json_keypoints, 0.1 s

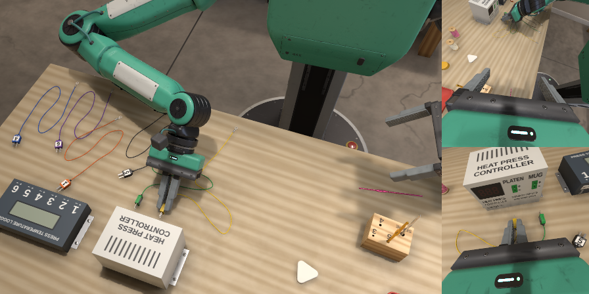R 564 -275 17, 77 -6 -64, -7 -100 0, 7. L 412 141 189, 8 -74 -67, -99 -13 1, 110. Base. Camera 882 -64 814, -52 -14 -84, -27 96 0
{"right": {"points": [472.1, -267.7, 94.2, 565.0, -261.4, 17.3, 563.0, -288.1, 17.4]}, "left": {"points": [401.5, 230.3, 268.6, 347.0, 133.2, 189.5, 476.0, 149.5, 187.6]}, "base": [0.0, 0.0, 0.000]}

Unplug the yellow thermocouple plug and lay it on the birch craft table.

{"right": {"points": [472.2, -267.9, 93.5, 565.5, -254.2, 16.4, 562.4, -295.8, 16.6]}, "left": {"points": [401.7, 230.1, 268.6, 347.1, 133.1, 189.6, 476.1, 149.4, 187.5]}}
